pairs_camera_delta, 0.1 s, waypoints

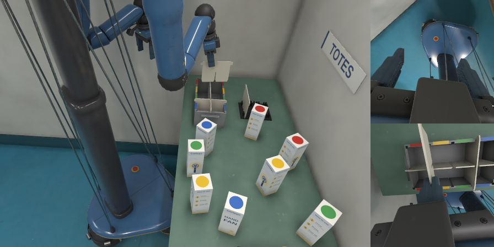R 118 -272 1111, 19 69 69, 5 70 -71, 2. L -193 -355 1218, -3 71 70, 66 54 -52, 94. Base. Camera 806, 3 -71 -70

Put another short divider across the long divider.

R: position x=-15 y=-2 z=+9 rotation rx=-0.4 ry=+3.6 rz=+4.2 grip=-2 | L: position x=+0 y=+0 z=-1 rotation rx=+0.1 ry=-0.1 rz=-0.1 | base forward=+1 left=+0 turn_left=+0.0
